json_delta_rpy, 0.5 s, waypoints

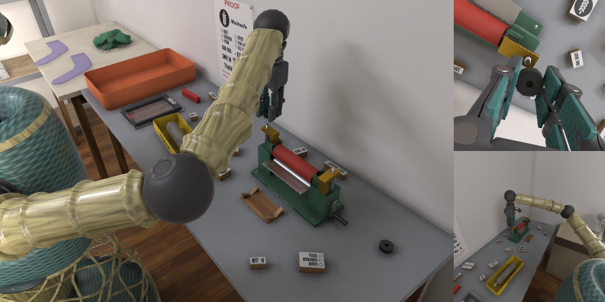R 723 176 201, -2 1 -100, -79 62 2, 29. Camera 692 -680 722, -9 79 -61, 100 6 -6

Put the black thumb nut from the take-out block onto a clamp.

{"arm": {"position": {"x": 4.2, "y": -7.6, "z": -1.1}, "rotation": {"roll": -0.4, "pitch": -0.3, "yaw": 2.3}, "grip": 0.18}}
